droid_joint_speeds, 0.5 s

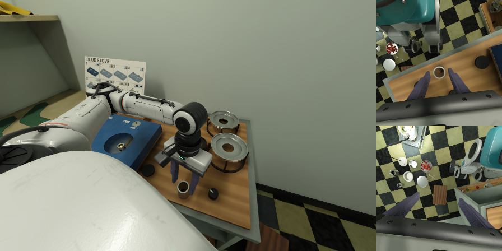R joints 114 103 -83 141 -69 113 -139, 220 -381 211, 0 0 -100, 0 100 0, 128. L joints 74 55 -77 137 92 -97 89, 268 188 91, -15 -2 -99, -14 99 0, 59. Torso joints 362. Base. Head 40 41. Camera 134 54 518, 57 48 -66, 64 -76 0

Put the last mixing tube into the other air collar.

[0.00, 0.00, 0.00, 0.00, 0.00, 0.00, 0.00, 0.00, -0.11, 0.00, -0.09, -0.03, -0.18, 0.08, -0.04, 0.54, 0.000, 0.000, 0.000, 0.000, 0.00, 0.00]
